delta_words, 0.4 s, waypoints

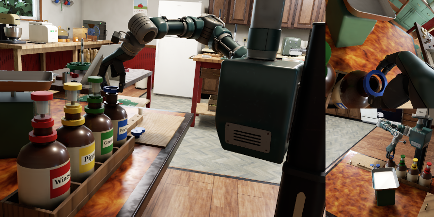R -154 198 988, 2 100 2, -85 0 53, 52, tips 15 13 124, 23 81 125, 6 80 125, -10 41 58, -22 41 52. Base. Camera 1202, 2 25 97, 100 -7 0

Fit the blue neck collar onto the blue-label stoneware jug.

R down 24 near 1 tipnear 1 cw 1 tipleft 1 close 14t501508499i500496501m500497500r500500500l501499501 B500501500
